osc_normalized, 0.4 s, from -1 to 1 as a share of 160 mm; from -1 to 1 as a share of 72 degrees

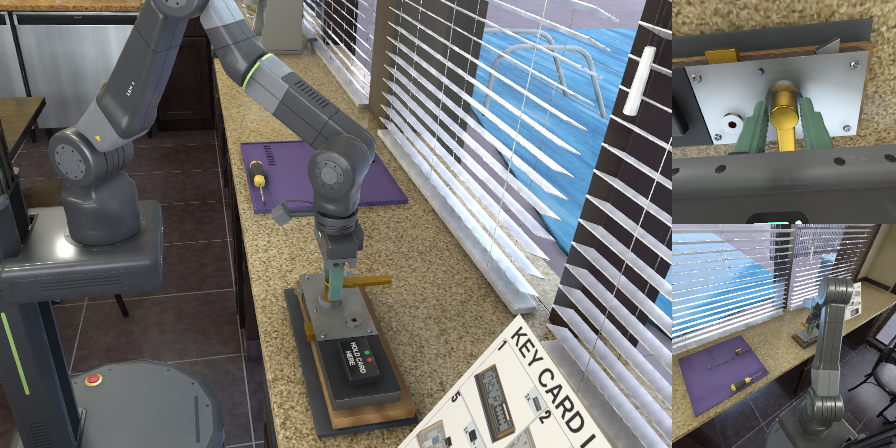R 469 -381 956, 0 0 -100, 2 100 0, 30. Base. Camera 261 -1140 1544, 23 83 -51, 97 -24 5

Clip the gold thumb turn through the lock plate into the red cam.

[-0.002, 0.002, 0.179, 0.000, 0.000, 0.000, 0.45, 0.000, 0.000, 0.000]
